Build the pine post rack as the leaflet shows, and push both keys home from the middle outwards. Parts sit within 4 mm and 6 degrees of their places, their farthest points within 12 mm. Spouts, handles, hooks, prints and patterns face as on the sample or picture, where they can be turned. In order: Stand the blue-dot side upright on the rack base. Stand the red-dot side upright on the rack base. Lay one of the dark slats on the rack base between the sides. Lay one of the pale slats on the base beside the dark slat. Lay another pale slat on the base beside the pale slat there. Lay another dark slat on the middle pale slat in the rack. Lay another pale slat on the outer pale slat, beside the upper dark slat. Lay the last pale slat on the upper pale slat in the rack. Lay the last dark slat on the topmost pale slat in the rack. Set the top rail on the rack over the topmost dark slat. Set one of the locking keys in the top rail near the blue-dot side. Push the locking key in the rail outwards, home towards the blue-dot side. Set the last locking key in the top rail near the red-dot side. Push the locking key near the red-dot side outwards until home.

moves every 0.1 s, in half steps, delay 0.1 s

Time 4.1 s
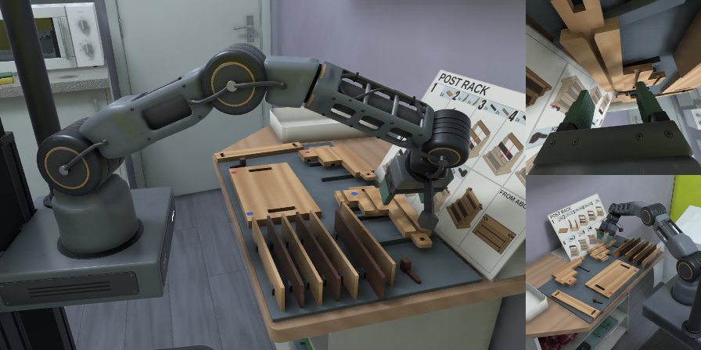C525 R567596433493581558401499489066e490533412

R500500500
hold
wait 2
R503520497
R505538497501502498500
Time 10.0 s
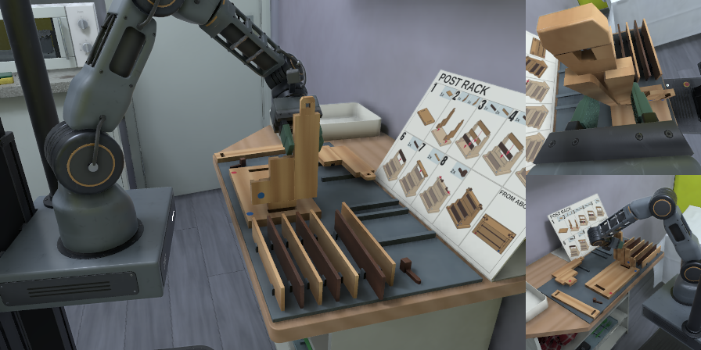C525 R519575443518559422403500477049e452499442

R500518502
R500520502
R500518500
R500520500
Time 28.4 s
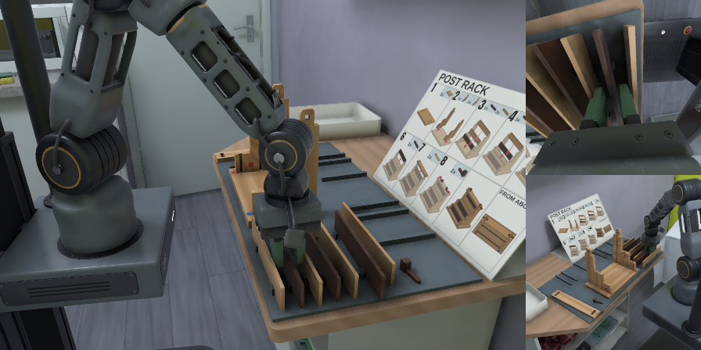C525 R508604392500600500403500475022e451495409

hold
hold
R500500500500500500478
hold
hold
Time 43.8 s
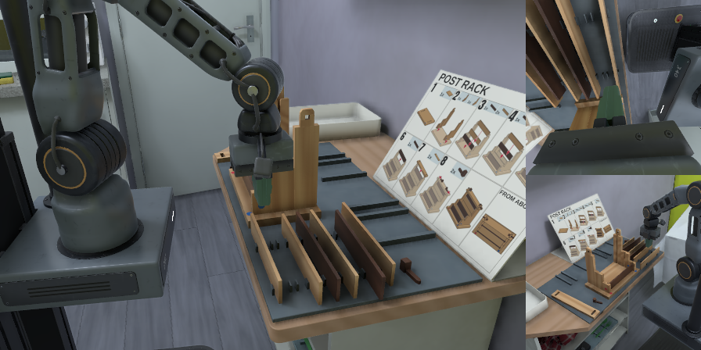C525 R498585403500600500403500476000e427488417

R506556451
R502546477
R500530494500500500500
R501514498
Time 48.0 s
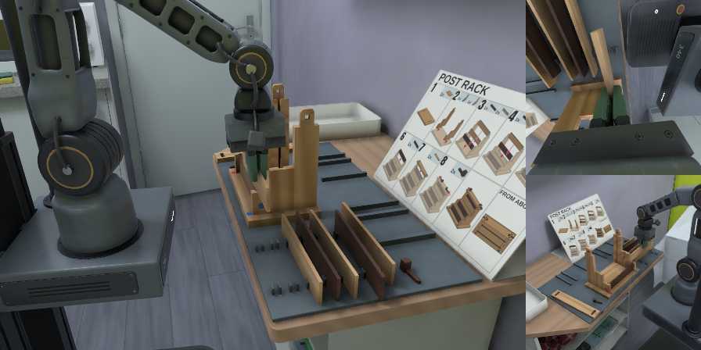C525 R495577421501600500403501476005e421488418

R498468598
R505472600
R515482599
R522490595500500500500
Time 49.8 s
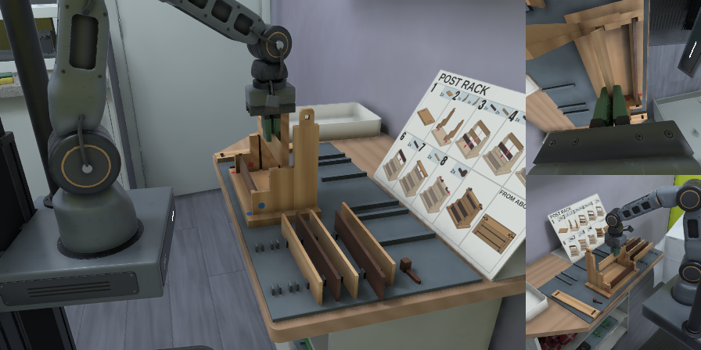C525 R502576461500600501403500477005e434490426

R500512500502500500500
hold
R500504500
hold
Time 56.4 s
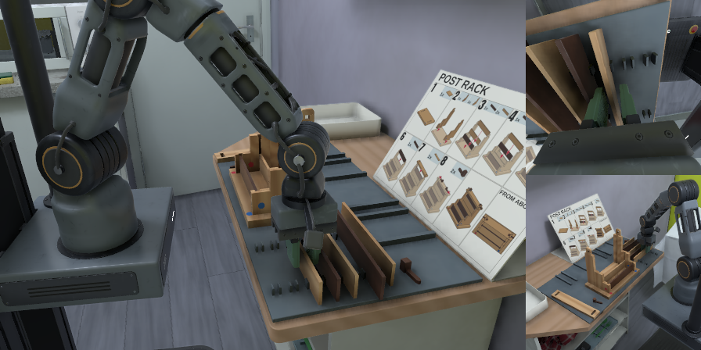C525 R515605394500600500403500476022e455497409

hold
R502500500500500500478
hold
R500500500
hold
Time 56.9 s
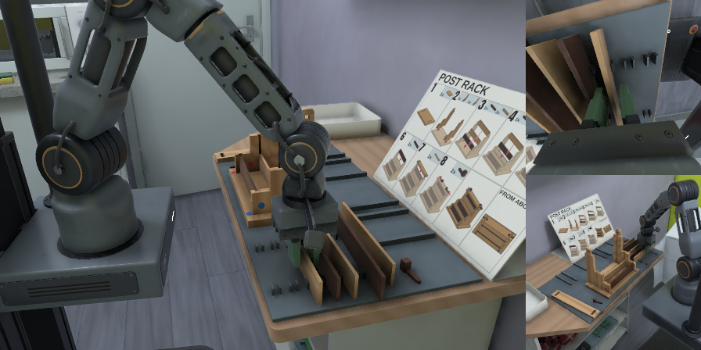C525 R515605393500600500403500476017e455497409

hold
hold
hold
hold
R500470500
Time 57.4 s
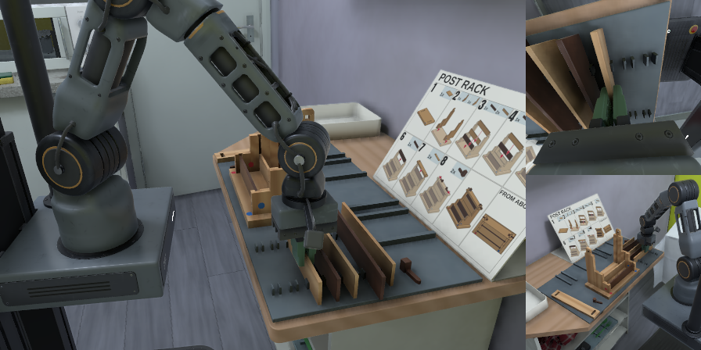C525 R515605393500600500403500476005e455497409

R499440504
R497418519
R496406534
R491406548
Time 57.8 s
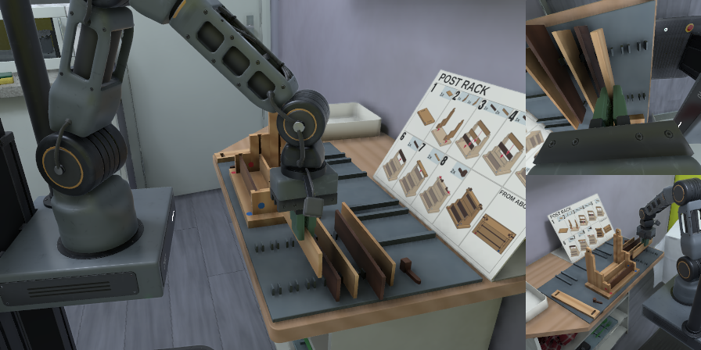C525 R514591396501600500403501476005e448494412

R488410559
R486418567
R485422572
R485426578500502502500
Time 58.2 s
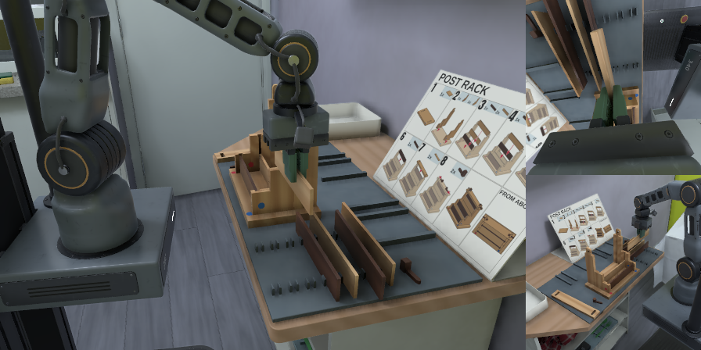C525 R511572410501600499403501476005e435490417

R486428582
R486434584
R491436587
R497440592
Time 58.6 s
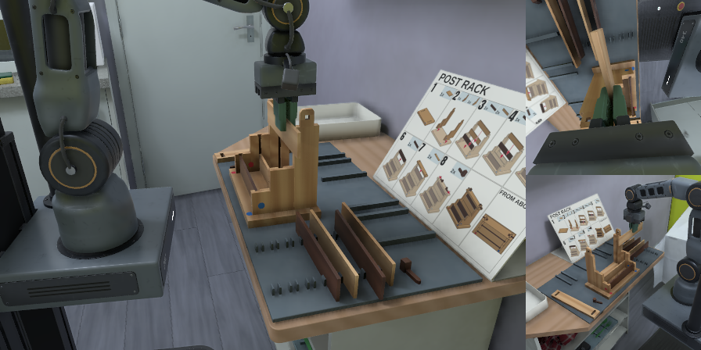C525 R508556428500600499403500477005e426488419

R501446595
R508452597
R516458597
R526476593
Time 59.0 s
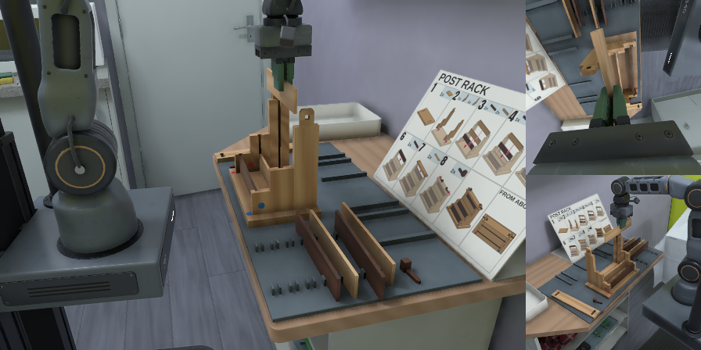C525 R508544449500600499403500476005e428489421

R531494581502502500500
R525510551
R512522522
R504518507
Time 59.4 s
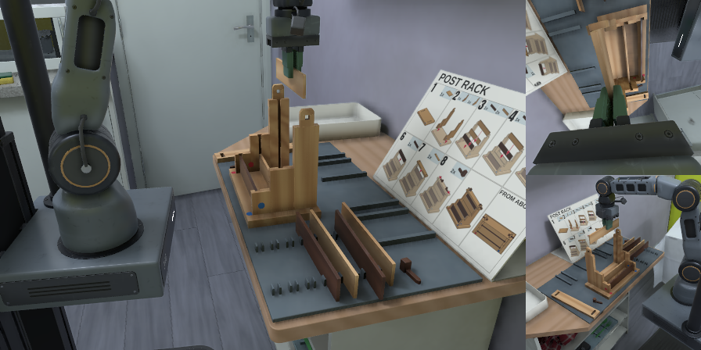C525 R513543463500600500403500477005e437491427

R503510503
hold
hold
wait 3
R502506500
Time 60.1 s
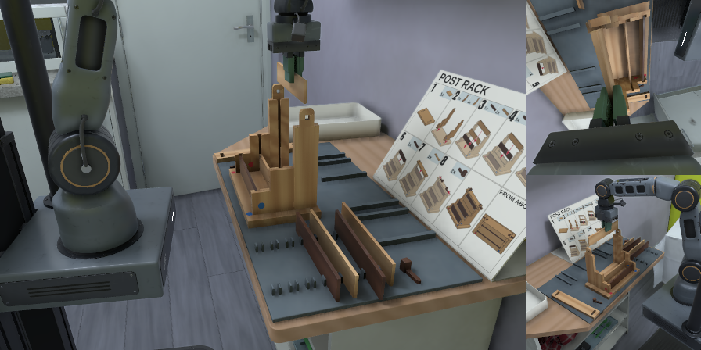C525 R514545464500600500403500477005e438491427

R502512500
R500514498
R500512498
R500506500
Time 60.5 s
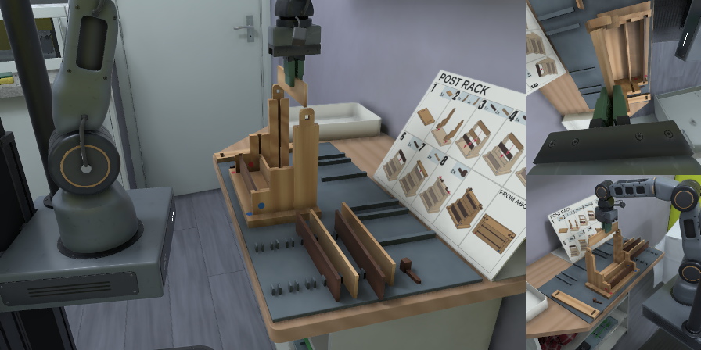C525 R514547463500600500403500477005e438491427

hold
hold
hold
R500518500
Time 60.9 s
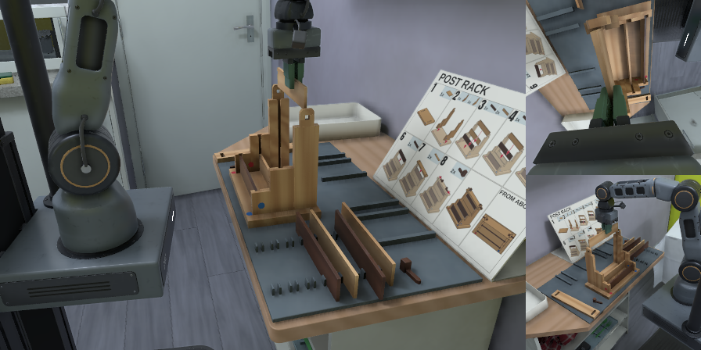C525 R514548464500600500403500477005e438491427

R500538500
R500544500
R500546500
R500558500
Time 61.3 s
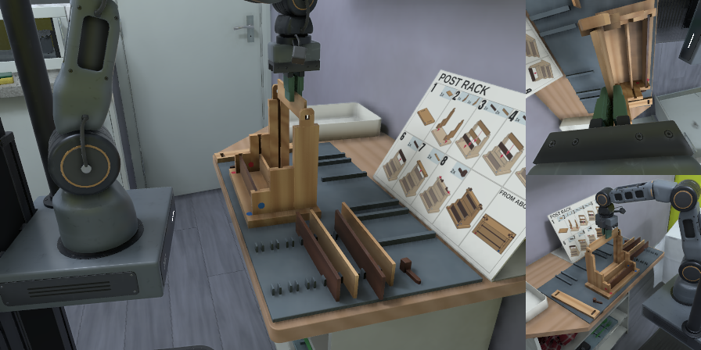C525 R514556464500600500403500477005e439491428

R500570500
R500574498
R500576498
R500578500
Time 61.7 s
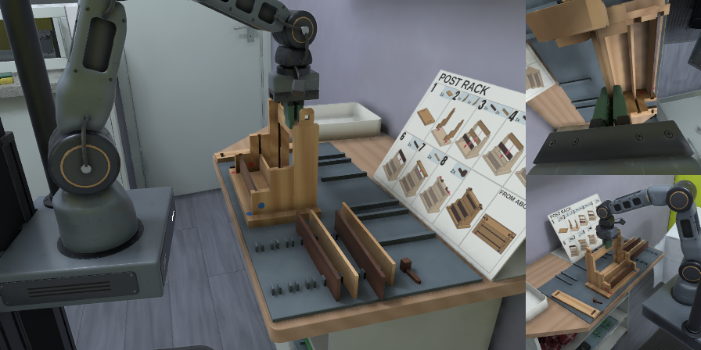C525 R514571463500600500403500477005e442492429

R500578500500500500500
R500576500
R500574500
R500568498
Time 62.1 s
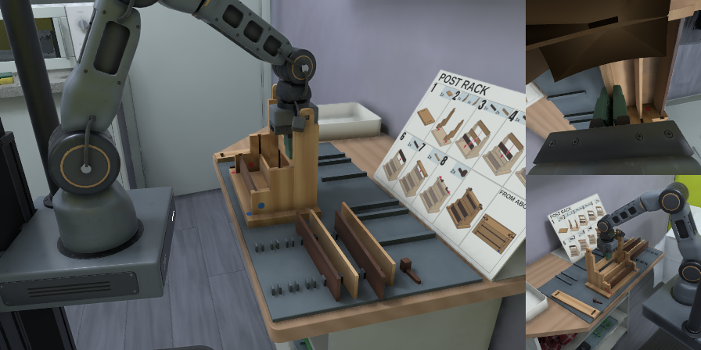C525 R514589464500600500403500477005e448495432

R500556498
R500540500
R500526500
R500512500
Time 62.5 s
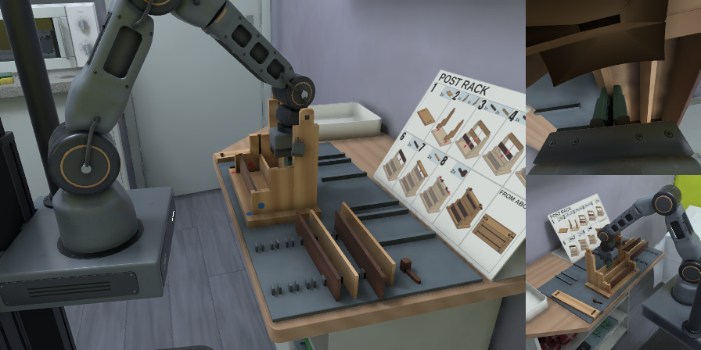C525 R514600463500600500403500477005e454498435

hold
hold
R500500500
hold
hold
hold
R500500500500500500517
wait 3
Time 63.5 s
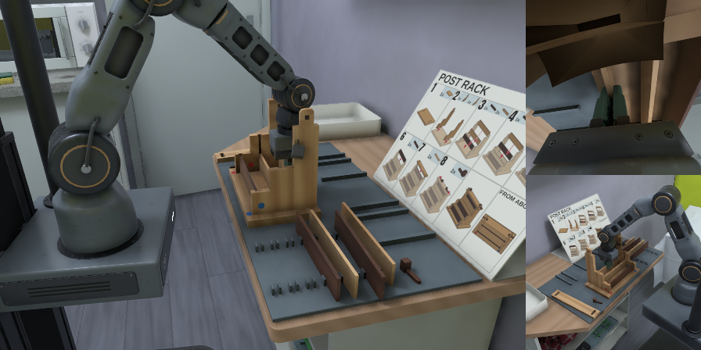C525 R514601463500600500403500477005e455498435

hold
hold
hold
hold
R500476500
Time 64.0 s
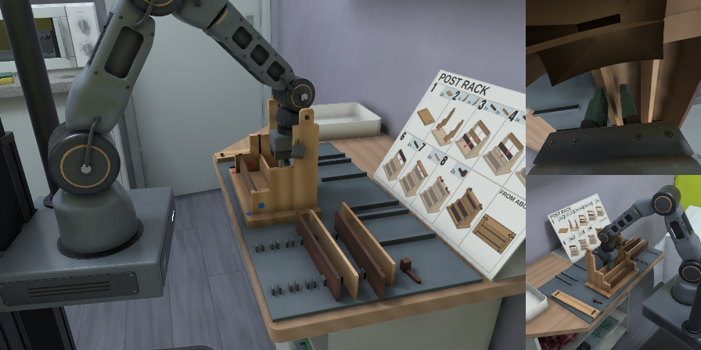C525 R514601463500600500403500477022e455498435

R498448499
R495426497
R494416493
R486410485
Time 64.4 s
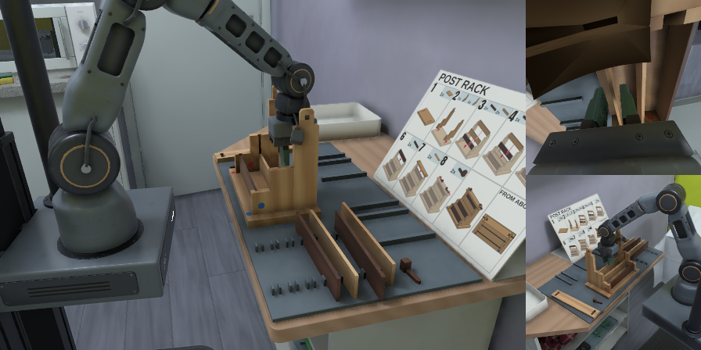C525 R514591463500600500403500477022e449495433

R475406473
R463410460
R456422447
R454438433
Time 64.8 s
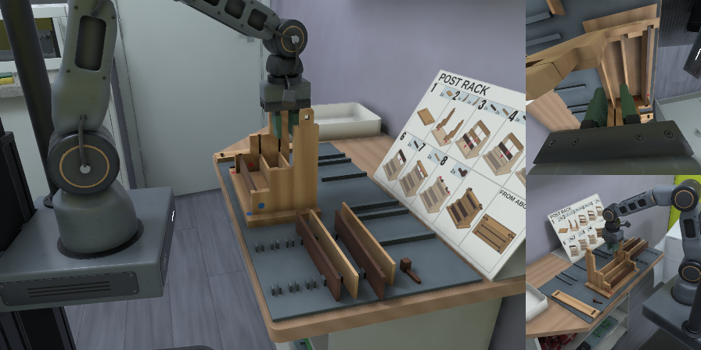C525 R508570457501600500403501477022e436490426

R454454423
R459474411
R467490403
R480510398498498500500
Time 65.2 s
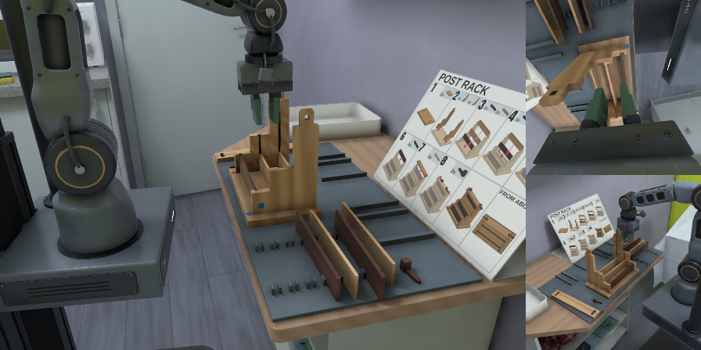C525 R499560441501600500403501477022e420488419

R497526398
R515540403
R530550408
R543558419
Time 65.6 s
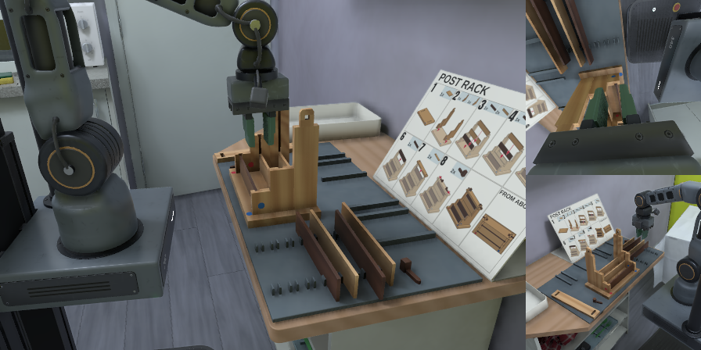C525 R497564419501600500403501476022e417488418

R552564429
R559566440
R563570447
R565576455500498500500
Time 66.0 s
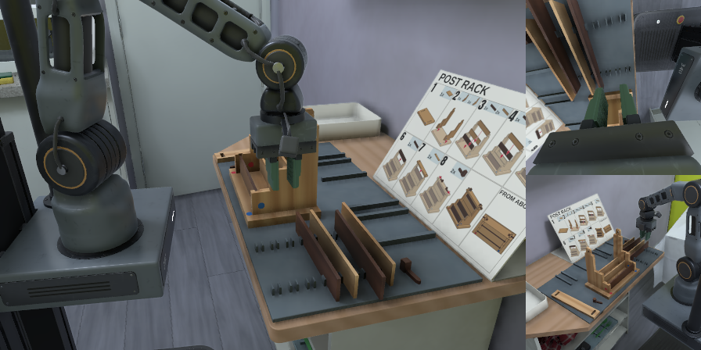C525 R508577403500600500403500476022e434489416

R561578464
R542568479
R520554491
R508534498
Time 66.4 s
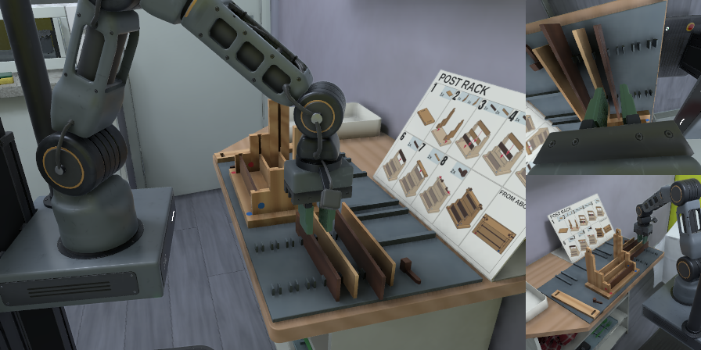C525 R521592396500600500403500476022e452496411

R504516499
R502506500
hold
hold
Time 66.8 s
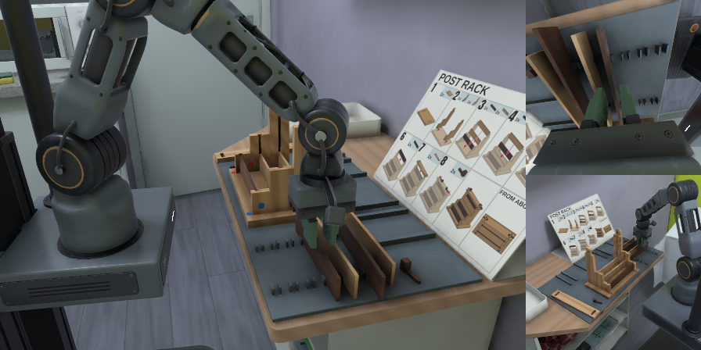C525 R522597395500600500403500475022e455497410

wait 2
R500516500
R500532500
R500538500
R500532500
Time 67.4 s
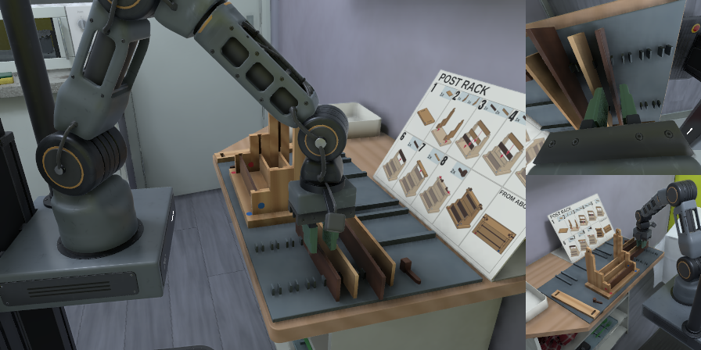C525 R522601395500600500403500475022e457498410

R500520500
hold
hold
hold
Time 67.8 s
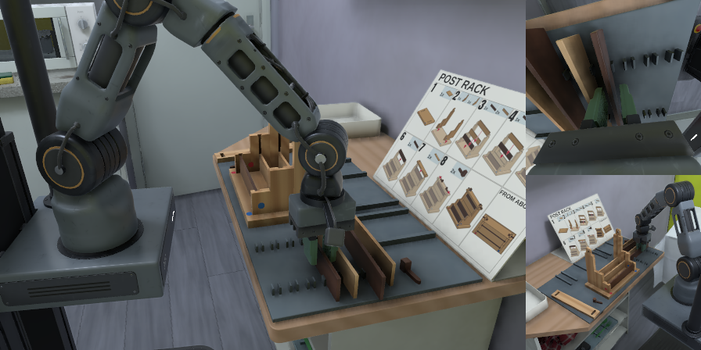C525 R522605395500600500403500475022e460500409

R500498500500500500478
hold
R500500500
hold
hold
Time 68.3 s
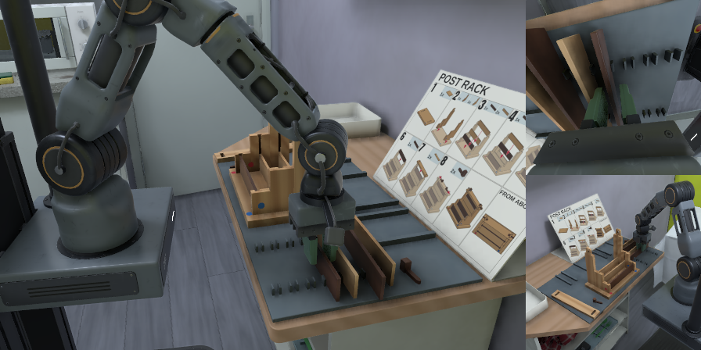C525 R522605395500600500403500475020e460500409

hold
hold
hold
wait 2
R500474500
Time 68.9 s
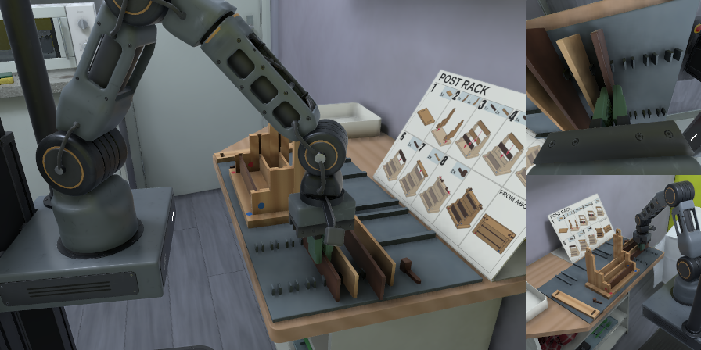C525 R522605395500600500403500475005e460500409

R500444502
R498418507
R495406514
R488402526500502500500
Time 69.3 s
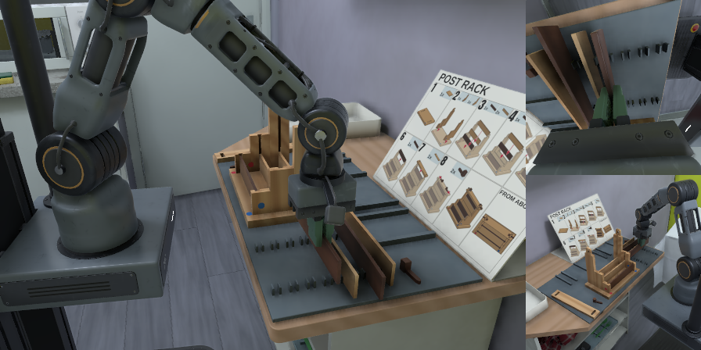C525 R522594396500600500403500475005e454496411

R481406538
R474416552
R467428564
R460442576
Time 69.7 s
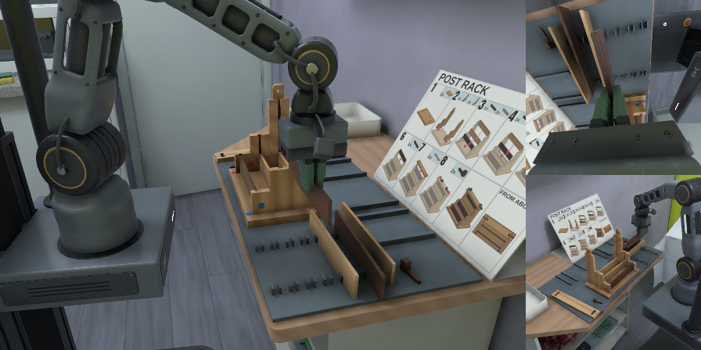C525 R517573404501600500403501476005e440491416

R456454586
R455470592
R458482593
R463494598
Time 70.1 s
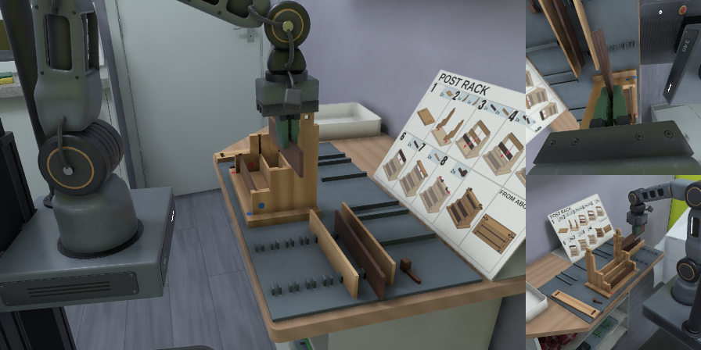C525 R508563422501600499403501476005e427488419

R468504601
R479516602
R491526601
R504538590500502502500
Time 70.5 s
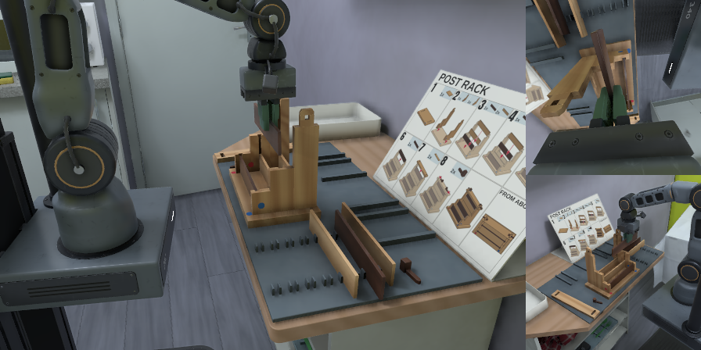C525 R500563444501600499403501476005e424488420

R512546573
R510544547502500500500
R505534521
R503520505
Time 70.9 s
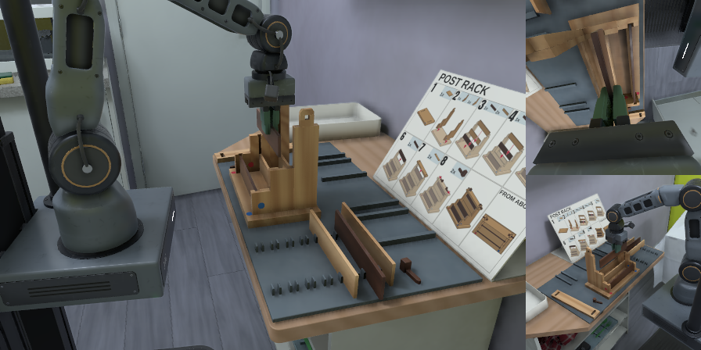C525 R502572460500600499403500477005e432489425

R502510501
R502504500
hold
hold
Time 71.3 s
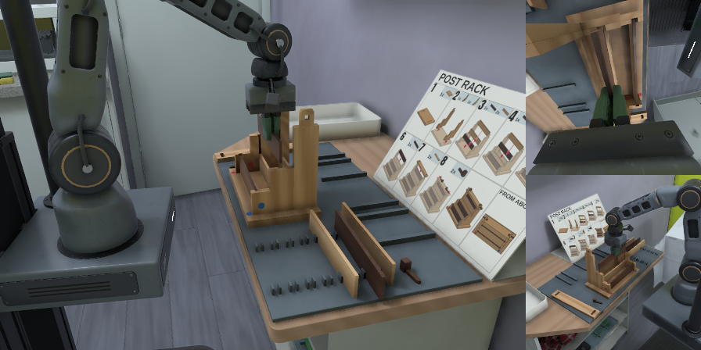C525 R502575461500600500403500477005e434490426

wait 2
R500508498498500500500
R499516496496500499500
R500516498
R500512500
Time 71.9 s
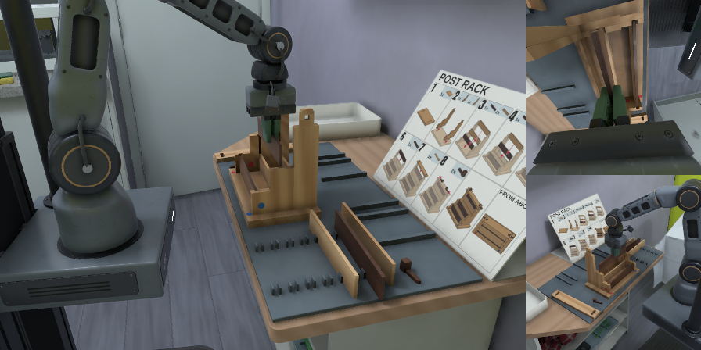C525 R502576460500600498403500477005e434490426

R500508500
hold
hold
hold
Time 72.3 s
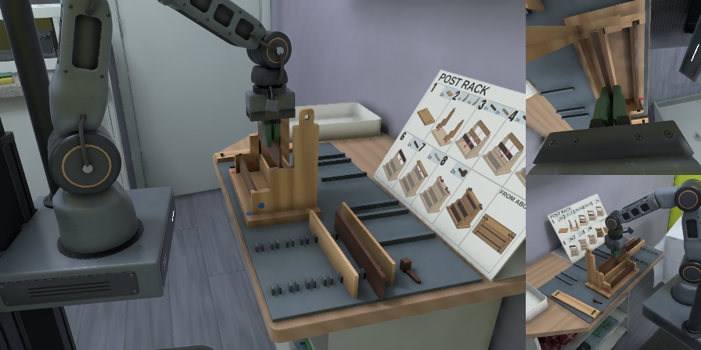C525 R502578460501600498403500477005e435490427

R500524500
R500546498
R500546498
R500536500
